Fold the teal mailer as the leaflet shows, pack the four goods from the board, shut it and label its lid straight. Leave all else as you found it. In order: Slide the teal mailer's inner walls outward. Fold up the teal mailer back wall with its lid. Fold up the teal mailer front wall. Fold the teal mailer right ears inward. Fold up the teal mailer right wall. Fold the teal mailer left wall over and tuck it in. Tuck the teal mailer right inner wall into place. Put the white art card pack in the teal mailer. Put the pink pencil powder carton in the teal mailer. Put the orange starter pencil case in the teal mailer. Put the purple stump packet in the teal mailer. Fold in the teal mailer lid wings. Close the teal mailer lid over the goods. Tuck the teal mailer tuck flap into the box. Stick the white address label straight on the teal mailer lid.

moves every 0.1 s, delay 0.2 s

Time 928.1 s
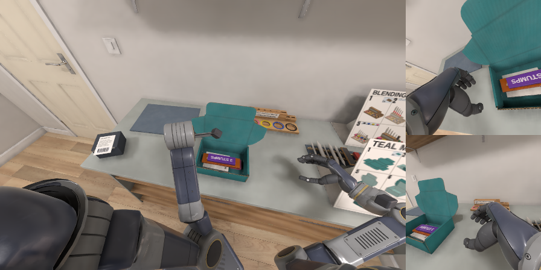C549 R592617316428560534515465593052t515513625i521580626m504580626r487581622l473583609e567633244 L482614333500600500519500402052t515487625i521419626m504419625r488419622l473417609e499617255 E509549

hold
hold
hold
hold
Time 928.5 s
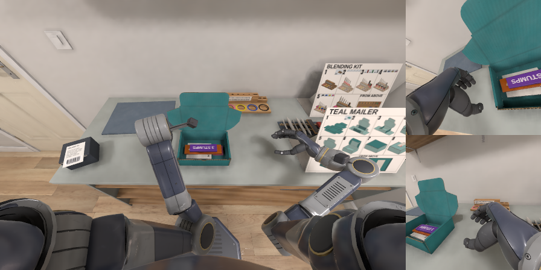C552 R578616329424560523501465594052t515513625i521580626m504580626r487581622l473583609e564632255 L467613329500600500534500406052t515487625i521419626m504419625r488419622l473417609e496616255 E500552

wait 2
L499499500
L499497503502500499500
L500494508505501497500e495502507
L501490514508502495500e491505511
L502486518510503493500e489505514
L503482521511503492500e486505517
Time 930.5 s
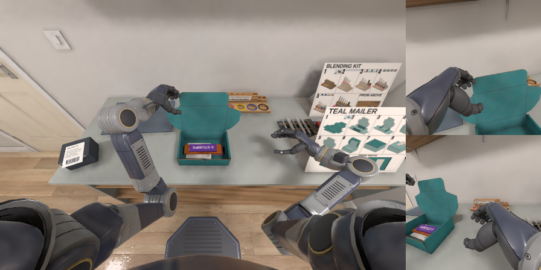C552 R578616329424560523501465594052t515513625i521580626m504580626r487581622l473583609e564632255 L479581352557572539511541409052t515487625i521419626m504419625r488419622l473417609e462625275 E500552

L506490487501511488500e479504495
L505491487500509489500e482503495
L504493487499508491500e485503495
L503494489499507493500e489503497
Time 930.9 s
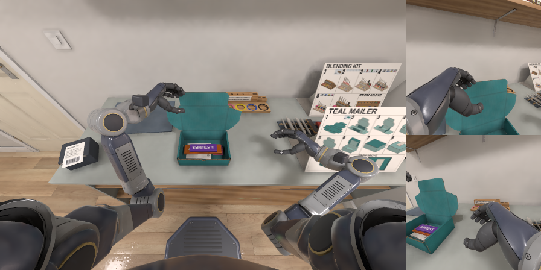C552 R578616329424560523501465594052t515513625i521580626m504580626r487581622l473583609e564632255 L483576347573561531504542409052t515487625i521419626m504419625r488419622l473417609e454627274 E500552

L501496492500505495500e492502497
L500498495500503496500e495501497
L500499497
L500499498
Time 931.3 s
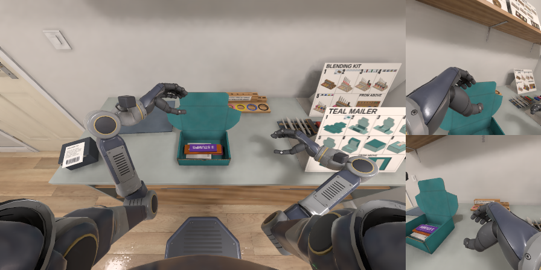C552 R578616329423560523501466594052t515513625i521580626m504580626r487581622l473583609e564632255 L485574342582552523500541409052t515487625i521419626m504419625r488419622l473417609e449628272 E500552

hold
hold
R481501505499500500500i500501500m500501500 L510494513m500501500
R463504510497500501500t500499500r500501500l500501500 L519489527r500501500l500501500
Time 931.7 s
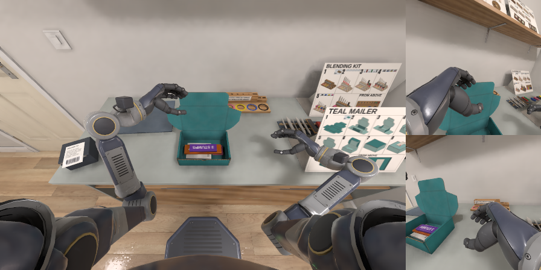C552 R578616329424560523501465594052t515513625i521580626m504580626r487581622l473583609e564632255 L485573342583551522499541409052t515487625i521419626m504419625r488419622l473417609e448628272 E500552

R456505513496499501500 L516491535i500501500
R457504513496500501500t500499500i500501500m500501500r500501500 L509496537
R457504512497500501500t500499500 L504507535500499500500t500495500i500503500m500502500
R456504511497500501500t500499500i500502500m500501500r500501500l500501500 L500518528t500499500i500501500m501500500r500501500
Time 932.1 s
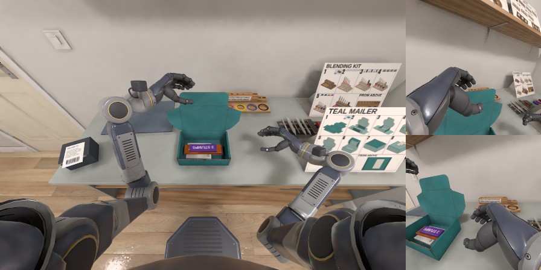C552 R563618334423560519500470595053t515513625i521581626m504581626r487582622l473584609e559633251 L491570354583551522499541409051t515486625i521420626m504420625r488419622l473418609e450624279 E500552

R456505511497500501500t500499500 L499529514m500501500
R458506511497500501500t500499500m500501500r500501500l500501500 L499535501
R461513508496500501500t500499500r500501500 L499524496
R465519506497500501500
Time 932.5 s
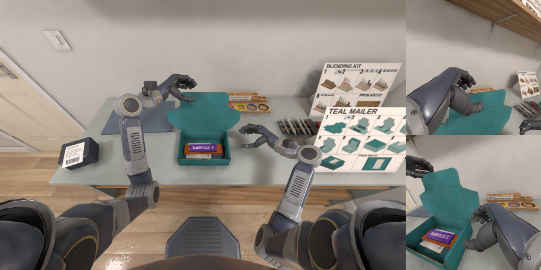C552 R542621340422560515501476597056t515512625i521583626m504582626r487583622l473585609e555634245 L492582363583551522499540409049t515485625i521421626m504421625r488420622l473418609e451625277 E500552

R479518503 L500500499
R494512500
R500510499500500500500
R500509499
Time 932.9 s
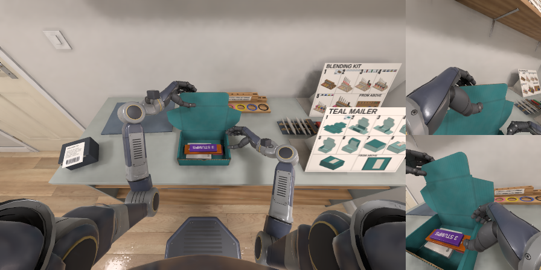C552 R532628342421560513501479598056t515511625i521583626m504582626r487583622l473585609e554634241 L492584363583551522500541409049t515485625i521421626m504421625r488420622l473418609e451626275 E500552

R500507499
Rt495498500
Rt493497500
Rt492497500m500501500
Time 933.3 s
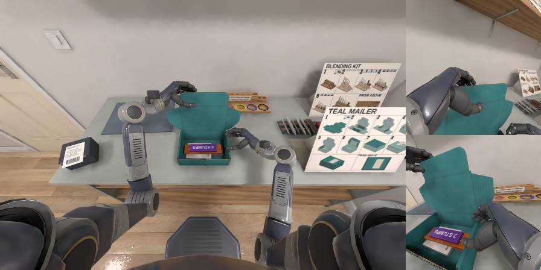C552 R532630342421560513501479598055t520513625i521583626m504582626r487583622l473585609e553634241 L492584363583551522500541409049t515485625i521421626m504421625r488420622l473418609e451626275 E500552

Rt491497500 L500500500
R500503499500500499500t490497499 L504503504
Rt489496499 L507505507
Rt489496499 L505503505
Rt488496499 L502501501
Rt487496499
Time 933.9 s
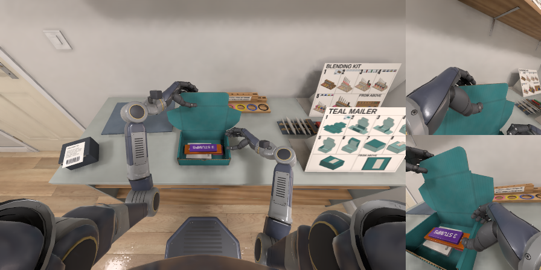C552 R532630342421560513501479598056t519512624i521583626m504583625r487583622l473585609e554634241 L493585365583551522499541409049t515485625i521421626m504421625r488420622l473418609e451626276 E500552

Rt487496499 Lt500496500i500505500m500504500r500504500l499503500
Rt486495499 Lt500495500m500505500r500505500
Rt486495499 Li500506500m500505500r500505500l500504500
Rt485495499 Lt500496500i500506500m500505500r500505500l500504500
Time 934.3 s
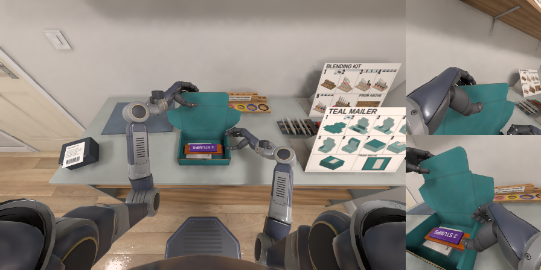C552 R532630342421560513501479598056t518512624i521583626m504583626r487583622l473585609e554634241 L494585366583551522500541409045t515483625i521424626m504423625r488422622l473420609e451626276 E500552

Lt500496500i500506500m500505500r500506500l500504500
Rt484495499 Lt500496500i500506500m500505500r500506500l500504500
Rt484495498 Lt500495500i500506500m500505500r500506500l500504500
Lt500495500i500506500m500505500r500506500l500504500
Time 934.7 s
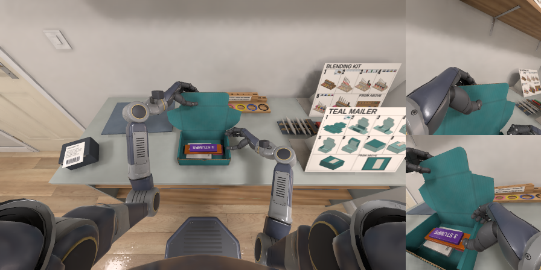C552 R532629342421560513501480598056t517512625i521583626m504583626r487583622l473585609e554634241 L494585366583551522500541409033t515478625i521431626m504430625r488430622l472425609e451626276 E500552

Rt484494498 Lt500495500i500506500m500505500r500506500l500504500
Rt484494498 Lt499495500i500507500m500505500r500506500l500505500
Rt483494498 Lt499495500i500507500m500505500r500506500l500505500
Lt500495500i500507500m500505500r500506500l500505500
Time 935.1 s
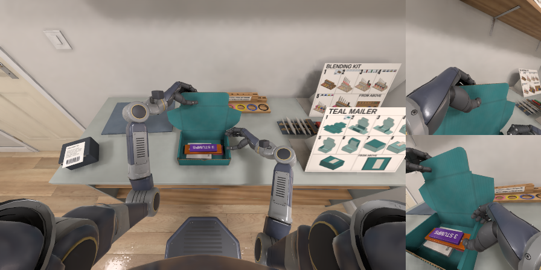C552 R532629342421560513501480598057t517511624i521583626m504583626r487583622l473585609e554634241 L494585366583551522500541409018t515472625i521440626m504437625r488438622l473431609e451626276 E500552

Lt500494500i500507500m500505500r500506500l500506500
Lt500494500i500506499m500505500r500506500l500506500
Rt482494497 Lt500494500i500504499m500505500r500505499l500506500
Lt500499499m500506500l500506500
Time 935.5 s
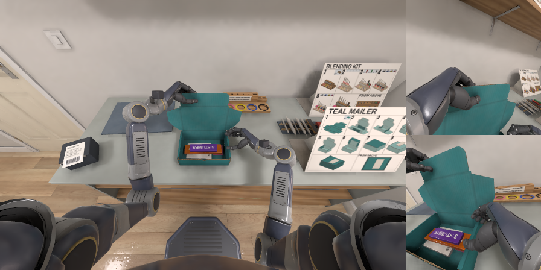C552 R532629342421560513501480598057t516511624i521583626m504583626r487583622l473585609e554634241 L494585366583551522500541409007t515467625i521446627m504442625r488445622l473437610e451626276 E500552

L501500499501500500500t500492497i500506498m500501499r500506500l500509500
L501500497507500500500t501482494i499512496m501502498l500509500
Rt482493498 L501501493513500500500t503472489i498517493m501504497
L501502491516500500500t503470487i498518492
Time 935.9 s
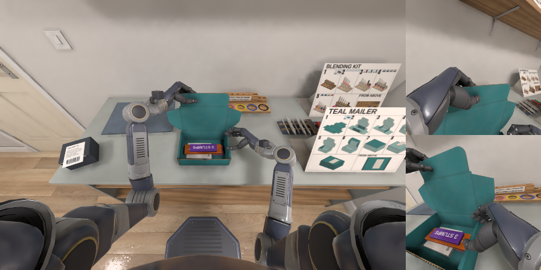C552 R532629342421560513501480598057t516511624i521583626m504583626r487583622l473585609e554634241 L494585365583550524499544410003t515465625i521447626m504447624r488452622l472448610e451627274 E500552

L500503493517500500500i500519491m500504498
Rt482493497 L500504496518499500500t502473488i501519492
L501506499518499500500t500473488l500501500
L501507500519500500500t498473488i497520491
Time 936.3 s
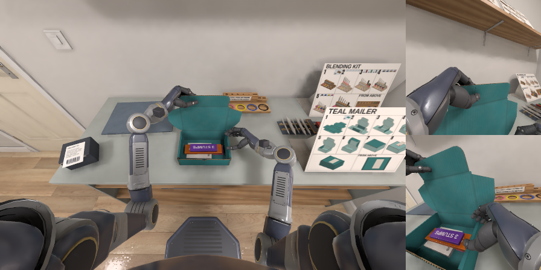C552 R532629342421560513501480598057t515511624i521583626m504583626r487583622l473585609e554634241 L494586363583544534499562422000t518462624i521447626m504451622r488453622l473450610e451630267 E500552

L501509501519500500500
L501511504519500499500
Rt483492498 L502514507519500499500
L502516509519500500500t497476489i495522490
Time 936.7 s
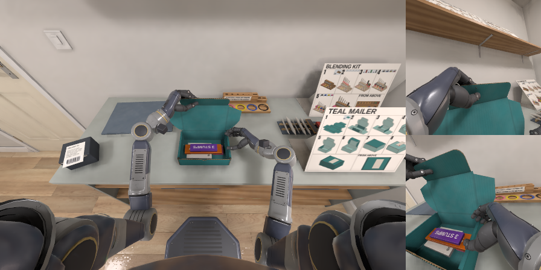C552 R532629342421560513501480598056t515512624i521583626m504583626r487583622l473585609e554634241 L494588363583533545499581441000t519461624i524447627m504451622r488453622l473451610e451632261 E500552

L501517510519500501500
Rt483492497 L501519512518500500500t496477490i495523490m500505498
L501521514518500500500t497478490i496524489r501505497
Rt483491497 L501523515518500500500
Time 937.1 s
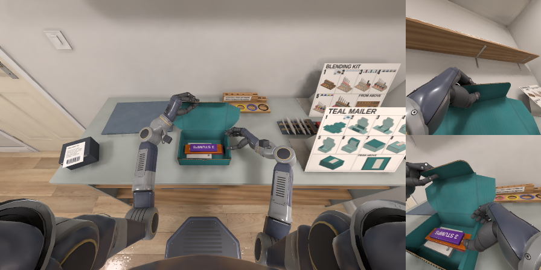C552 R532629343421560513501480598057t515511625i521583626m504583626r487583622l473585609e554634241 L494593367583519552499594467000t518459623i523446627m504449623r488452622l473451610e452632261 E500552

L501519512516500500500t498483493i497517493m501505498r501505497
L500503498503500501500t500494498i500505498m501502499r500502499
L497485483489501501500t501500500i501499501m500499500r500499500l500499500
L489473472482502500500t501502500i502498501m500498500r500498500l500498500
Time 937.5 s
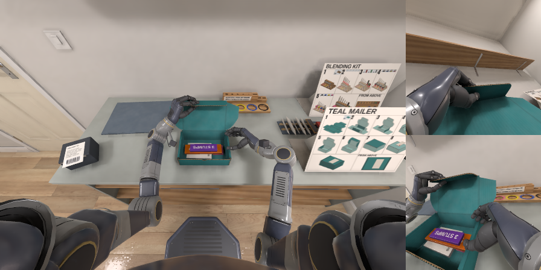C552 R532629342421560513501480598057t515511624i521583626m504583626r487583622l473585609e554634241 L494599373583506555500599490000t516460624i520447626m504449624r487451622l472451610e454629269 E500552

Rt483493497 L482470470482503499500t500503500i501497500m499497500r500497500l500496500
L488480480489502499500t499504500i501497500m500496500r501495500l500495500
Rt483493497 L496492493496501499500t498512499i500486499m500488500r500484500l499483500
Rt484493497 Lt498520500i499481499m500480501r500473501l500475500
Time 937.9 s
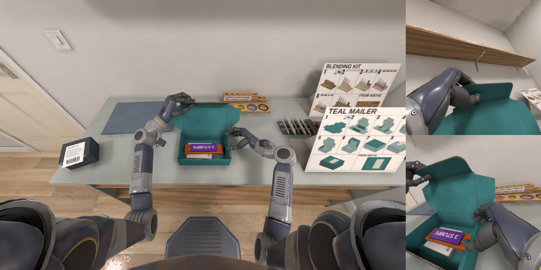C552 R532629342421560513501480598057t515511624i521583626m504583626r487583622l473585609e554634241 L489589362584518550500594467004t518463624i522443627m504446624r487449622l473448610e451632259 E500552

Lt498521500i498483498m500478501r500480500l500477500
Rt484494498 Lt499513501i499488499
Rt484495498 Lr500494498l500492499
Rt495499500i500499500m500499500 L503500500r500495499
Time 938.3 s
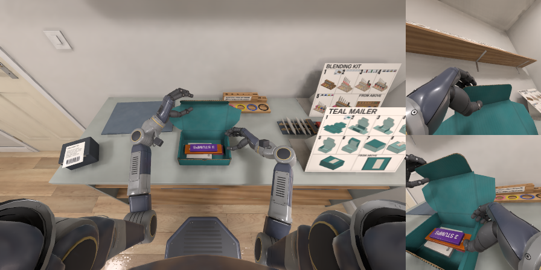C552 R532629342421560513501480598057t515511624i521583626m504583626r487583622l473585609e554634241 L488588361585518549500594465048t515485624i521422625m504422625r488424623l472421610e451632258 E500552

Rt498499500i499500500m500500499 L503500500
Rm500500499
Ri500501500m500501500
Rt493497501m500500501
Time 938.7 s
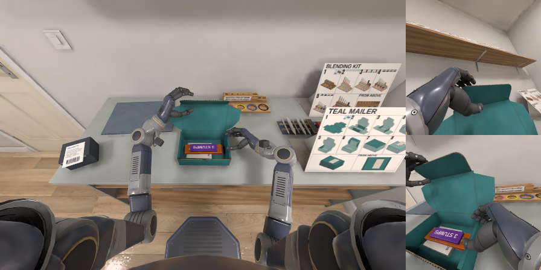C552 R532630342421560513501480598056t518512624i521582626m504583625r487583622l473585609e554634241 L489588361585518549500594465052t515487625i521420625m504420625r487419622l472417609e451632258 E500552

Rt492497500
Rt491497500 L495499493497500500500
Rt490497499 L485497482493499500500
R500497498t489497499 L476499476486498500500
R500485498t489497499 L471503479478498499500
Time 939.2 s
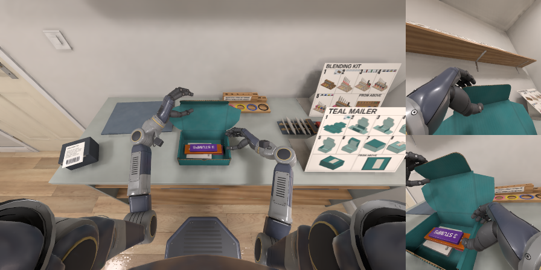C552 R532630342421560514501479598056t519512625i521583626m504583625r487583622l473585609e553634241 L488588360585519549500593464052t515487625i521420625m504420625r488419622l472417609e450632257 E500552

R506475492500500500500t490496499 L469508485474498498500
R515470480498501501500t500499500 L469512490473497498500
R525472483496503502500t505504501i500499500m500499500 L469515494473497498500
R535476501495504503500t507509500i500497499m500498499 L468515497473497498500
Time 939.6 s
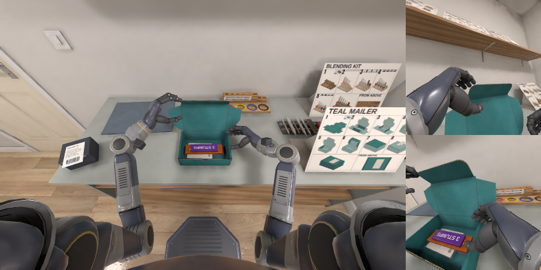C552 R533624341421560513501480598059t508509624i521583626m504583626r487583622l473585609e554634242 L476590351584532544502579438052t515487625i521420625m504420625r488419622l472417609e449633249 E500552

R537479521494503504500t505501500i500500499m500499499r500498500l500498500 L470516505472497499500
R532481533493503504500t502504500i500497500m500497500 L475516516472498499500
R523482540493504503500t501499500i500499500m500499500r500498500l500498500 L480514525473497499500
R512483545494504502500 L486512531473497499500
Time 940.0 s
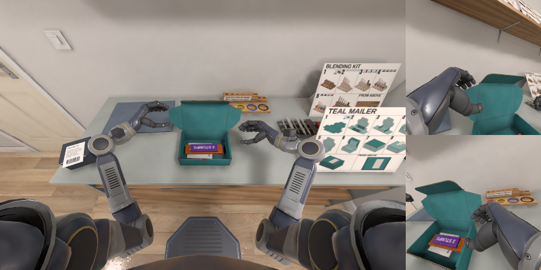C552 R546613341419558513507487599052t514514624i521581625m504581625r487583622l473585609e558633252 L462598351583546532508547412052t515487625i521420625m504420625r488419622l472417609e448633255 E500552

R497487543495504502500 L497509529477498499500
R481491537496504502500 L513506524483498499500
R478495525497503502500 L518504516490498500500
R487498510 L511501506496499501500
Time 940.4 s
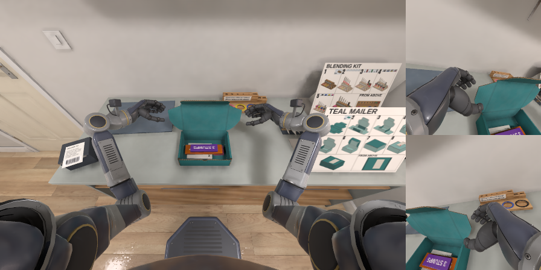C552 R552606359418555512512497599051t515514624i521580625m504580625r487581622l473583609e566627271 L457604362583554515512509401052t515487625i521420625m504420625r488419622l472417609e443627272 E500552

hold
hold
hold
hold
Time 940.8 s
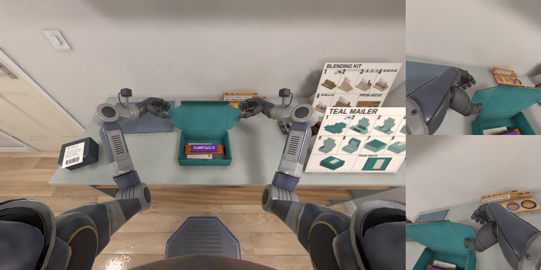C552 R546605366417554512515501599052t515514624i521580625m504580625r487581622l473583609e566625275 L461605366583555511513500401052t515487625i521420625m504420625r488419622l472417609e443625277 E500552

hold
L499500499
hold
L499500499
hold
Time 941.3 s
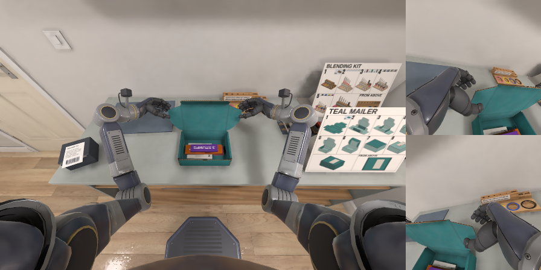C552 R546605366417554512515500599052t515514624i521580625m504580625r487581622l473583609e566625275 L461605366583555511513500401052t515487625i521420625m504420625r488419622l472417609e443625276 E500552

hold
R488505498 L514505497
R477510497t500504500i500496500m500496500r500496500l500495500 L527510496t500495499i500504500m500504500r500504500l500505500
R482507497t500505500i500495500r500495500 L521507497t500494499i500505500m500505500r500505500l500506500
Rm500496500r500495500l500495500 Li500505500m500505500r500505500l500506500
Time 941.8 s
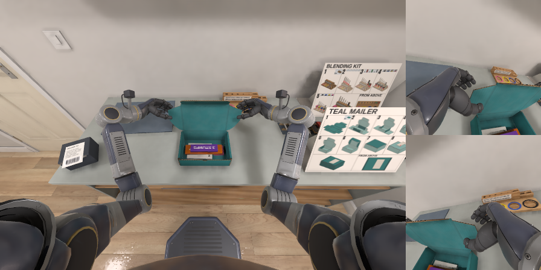C552 R542607366417554512515500599052t515514624i521580625m504580625r487581622l473582609e565626274 L465607366583555511513500401052t515487625i521420625m504420625r488419622l472417609e444626275 E500552

Rt500504500i500496500m500496500r500495500l500495500 L500500499t500496500i500505500m500505500r500505500l500506500
R500500499t500503500i500496500m500496500r500495500l500495500 Lt500497500i500505500m500505500r500505500l500506500
Rt500504500i500496500m500496500r500495500l500495500 Lt500497500i500505500m500505500r500505500l500506500
Rt500504500i500496500m500496500r500495500l500495500 Lt500497500i500505500m500505500r500505500l500505500
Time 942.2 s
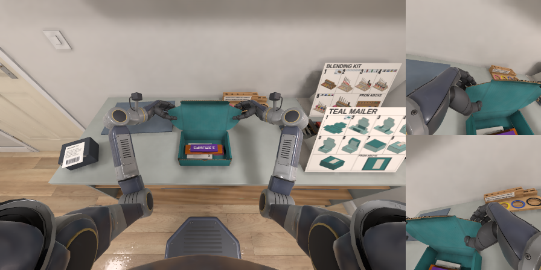C552 R540608365417554512515500599039t515520624i521573625m504574625r487573622l473574609e563627272 L469608366583555511513500401037t515480624i521427625m504428625r488427622l472427609e445627273 E500552

Rt500504500i500496500m500496500r500495500l500495500 Lt500497500i500505500m500505500r500505500l500505500
Rt500504500i500496500m500496500r500495500l500495500 Lt500496500i500505500m500505500r500505500l500505500
Rt500504500i500496500m500496500r500495500l500495500 L500499499t500496500i500505500m500505500r500505500l500505500
Rt499504500i500496500m500496500r500495500l500495500 Lt500496500i500505500m500505500r500505500l500505500
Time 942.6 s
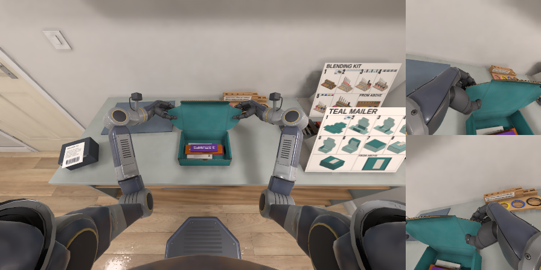C552 R540608365417554512515500599029t516524624i521568625m504569625r487567622l472568609e563627272 L469608366583555511513500401027t515476624i521434626m504434625r488433622l472433609e445627273 E500552

Rt499504500i500496500m500496500r500495500l500495500 Lt500496500i500506500m500505500r500505500l500505500
Rt500504500i500496500m500496500r500495500l500495500 Lt500496500i500506500m500505500r500505500l500505500
Rt500504500i500496500m500496500r500495500l500495500 Lt500496500i500506500m500505500r500505500l500505500
Rt500504500i500496500m500496500r500495500l500495500 Lt500496500i500506500m500505500r500505500l500505500
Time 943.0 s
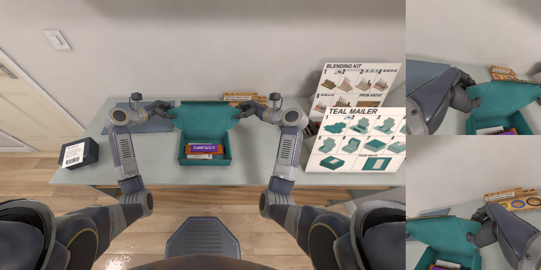C552 R540608365417554512515500599021t515528624i521564625m504564625r487561622l472562609e563627272 L469608366583555511513500401017t515472624i521440626m504440625r488439622l472439609e445627273 E500552

Rt500504500i500496500m500496500r500495500l500495500 Lt499495500i500506500m500505500r500505500l500505500
Rt500505500i500496500m500496500r500495500l500495500 Lt499495500i500506499m500505500r500505500l500504500
Rt500505500i500496500m500496500r500495500 Lt500495500i500501499m500505500r500505500
Rt500505500i500496500m500496500 Lt500495500m500503500
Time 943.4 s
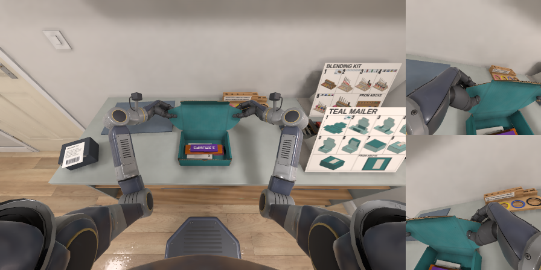C552 R540608365417554512515500599011t515533624i521559625m504559625r487555622l472556609e563627272 L469608366583555511513500401006t515467624i521446626m504446625r488445622l472445609e445627273 E500552

Rt500505500i500496500m500496500 Lt500495500
Rt500499500i500495500m500496500 Lt501495499i499505499m500502499r500504500l500504500
Rt500499500m500496500 Lt501490496i499509497m501504497
Rt501508498i500498499m500500499r500498499l500498500 Lt502484494i499512496m501506497r501503498
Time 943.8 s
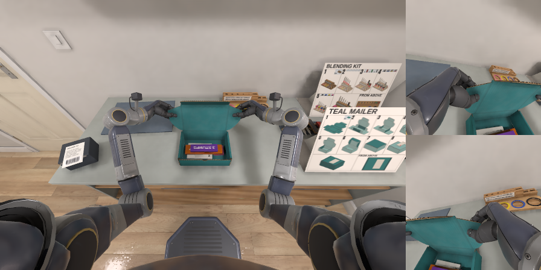C552 R540608365417554512515500599002t515538625i521554625m504554625r487552622l472553609e563627272 L469608366583555511513500401001t515463625i521446625m504448626r487449622l472447609e445627273 E500552

Rt501516495i499496498m500499499r500498499 Lt502484493i499509496r501504498
R500500498500501500500t502520493i499494497m500498499r501497499 L500499498500498499500t501483494i499510497
R500499496500507500500t501517493i499492496m500497498 L500499496500492500500i499510496r500502499
R500499493500515500500i500490496m500495498l501499500 L501499494500486500500t501484494
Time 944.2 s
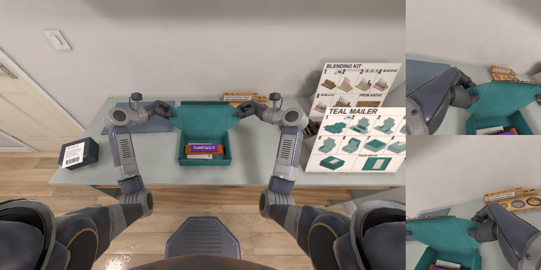C552 R539608365417554512515500599000t515539624i521554626m504553625r487551622l472552609e563627272 L469608366583555511514500401000t515462624i521448625m504450625r488451622l472451609e445627273 E500552

R499498491500518500500t501516494r500496498 L502499491500482500500
R498498490500518500500m500496498 L502498490500481500500
R497498491500519500500 L503498490500482500500
R495498491500519500500 L505498491500482500500
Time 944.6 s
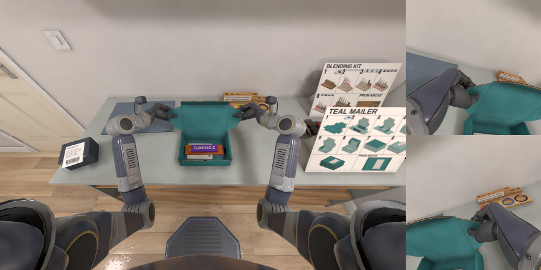C552 R539608363423555532539500592000t515539624i522553625m504552625r487551622l472552610e559631263 L469608364577555532538500408000t515463624i520449625m504450625r487450622l472450609e449631263 E500552

R493498491500518500500 L506498491500482500500
R492498491500518501500 L508498491500482500500
R490498491500518501500 L510498491500482499500l502502499
R488498491500518501500 L511499491500482499500
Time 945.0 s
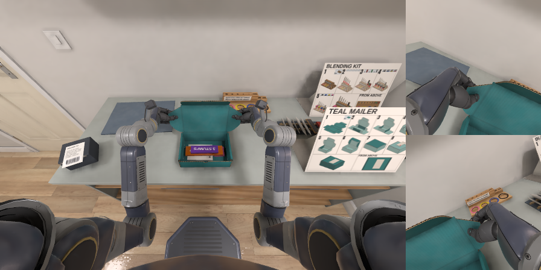C552 R538607360435555553563500578000t515540624i522553625m504552624r487551622l472552610e555633254 L470607361565556552562500421000t514462624i520449625m504450625r487450622l472450609e451633255 E500552

R487499492500518501500 L513499492500482499500
R485499493500518500500 L515499493500482500500l499500500
R484499495500517500500 L516499495500483500500
R484499497501515500500 L516500497500484500500
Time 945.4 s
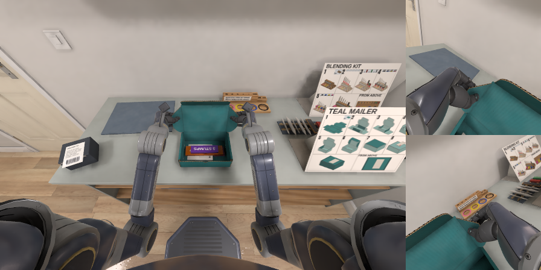C552 R536607358450555567580500560000t515541624i522554626m504552624r487550621l473551609e554633252 L472607358551555566579500439000t514461624i520448626m504450625r487451621l473451609e451633252 E500552

R485499499501513500500i498488495m500497499r501499500l500499500 L515500499500486500500
R485500499500511501500 L515500500500489499500
R485500500500507501500 L514501501500493499500
R486500500500503500500t500511496i500490496m501497499 L513500500500497500500t501488496i500509497m500504499l501500500
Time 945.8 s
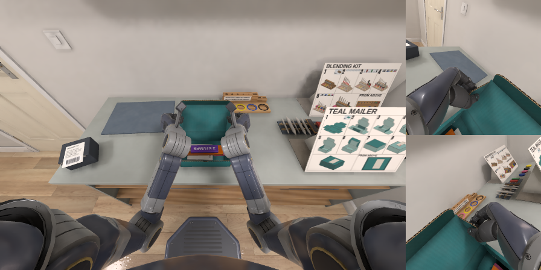C552 R532606357467554577592499539000t516541624i521556626m504553624r488549621l473550609e552633255 L476606357533555577592501460000t515462624i520447626m504450625r488453621l472451609e454632256 E500552

R487498496499499500500t500503499i500496499m500498499 L512498496500501500500t500496499i500504499m500502499l501500500
R489496492499494501500t500498500i500499499m500499499r500500499l500501500 L511496492499506500500t499502500i500501499m500501499r500499500l500499500
R492496492500487501500t499496500i500499499m500499499r500501499l500503500 L507497492499513500500t499503500i499501499m500501498r500498500l499497500
R496499493500482500500t499499500i500496499m501497498r500499499l500502500 L502499493500518499500t499501500i500505498m501504498r500500499l499499500
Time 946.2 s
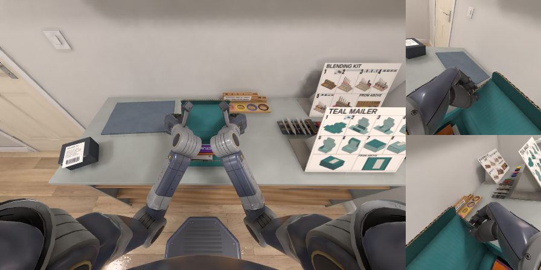C552 R529605356471555579594500535005t516540624i521561627m503558626r488551622l473550609e550632258 L479605356530555578593501464004t516462624i521441627m504445627r488452621l473451609e457632258 E500552

R501500495500479500500t499500500i500496499m501497498r500501500l500502500 L498501495500520499500t499500500i500505499m501504498r500499500l500499500
R503501496500479501500t499497500i500498499m500500498r500506500l500506500 L496501496499520499500t500503500i500502498m501500498r500495500l500495500
R504501497500480501500t499487499i500506497m500510498r500514501l500520500 L496501497499520500500t499512499i500492497m500486499r500480502l500482500
R506501497500480500500t499476499i500514497m501522499r500524501l499525500 L494501497500521500500t499523498i500483497m500480498r500477501l499477501
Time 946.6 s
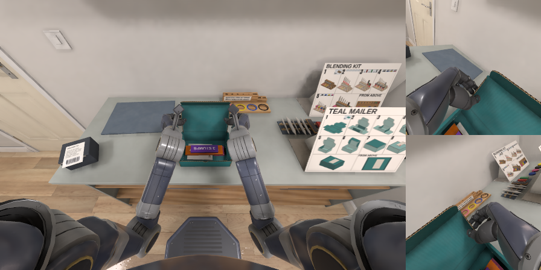C552 R530606354452555568582500558012t516535625i521565627m503559625r488552621l473554609e554633251 L478606354549555568581500442012t515467625i520438627m504443627r488450621l472448609e452633252 E500552

R516502494500480502500t500473499i500522496m501524500r500527501l498524501 L484502495501520497500t500527499i501477496m500474498r500476501l501474501
R526502490501481505500t500499500i500504498m500501501r500506500l500504500 L473502491501518495500t500501500i501493498m500499499r500496500l501493500
R531502489502482506500t500501500i500502500m500500501r500504499l501503499 L469502488501518494500t500499501i501497500m500499500r500494500l501495499
R531503490502482506500t500506500i500496501m500498500r500496499 L469502490502518494500i500504502m500502501r500502499l500499499
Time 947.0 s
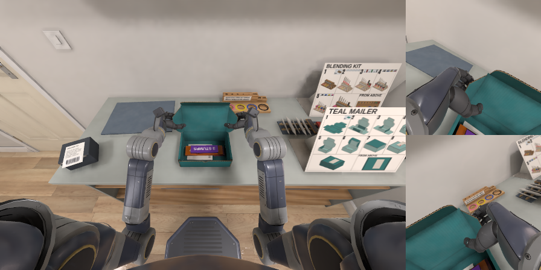C552 R534606351434553553564502577056t515511624i521583624m504581625r488578622l471581610e554634247 L474607352566553553563498423056t515490624i521418624m504420625r487424622l472421610e450634248 E500552

R530502498502482506500t500503500i500495502m500498500l500499499 L470502498502518494500t500495500i500505502m500502500l500501500
R528501508501482506500t500505500i500491501m500495500r500495500l500496500 L472501508501518494500i500509501m500505500r500505500l500504500
R520500521501482506500i500496501m500495500l500495500 L480500521501518493500i500505500l500504500
R511499531502482506500t500504500i500495500m500496500l500496500 L490499531502518493500t500495500i500505500m500504500l500504500
